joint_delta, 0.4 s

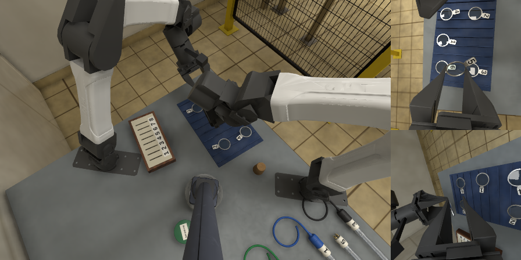R joints 75 -5 120 42 123 -58, 261 -44 130, 62 17 -77, -60 -53 -60, 26. L joints 26 26 94 65 55 55, 305 38 83, -31 -48 -82, -55 80 -26, 37. Camera -99 9 624, 43 6 -90, 14 -99 0

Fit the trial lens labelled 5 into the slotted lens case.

R586563485463541446500 L529516490518441576499
